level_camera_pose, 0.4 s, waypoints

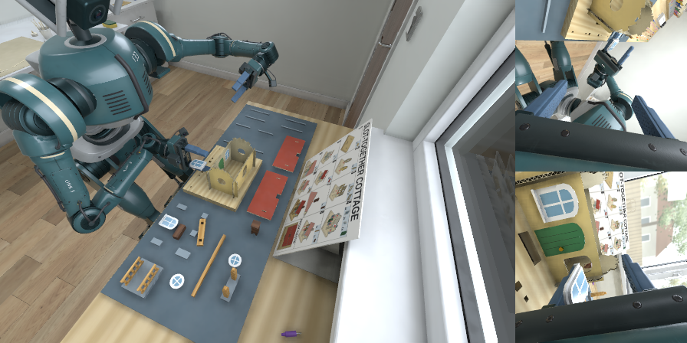R -145 560 513, 93 -1 -37, 1 -100 4, 62. L -59 461 766, -58 43 -69, 10 -80 -59, 100. Base. Camera 679, 4 76 65, 100 -5 0
R464640378593499463501400504062 L485615441442543431510420441100 B500500500

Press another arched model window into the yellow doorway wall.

R464640378593499463501400504018
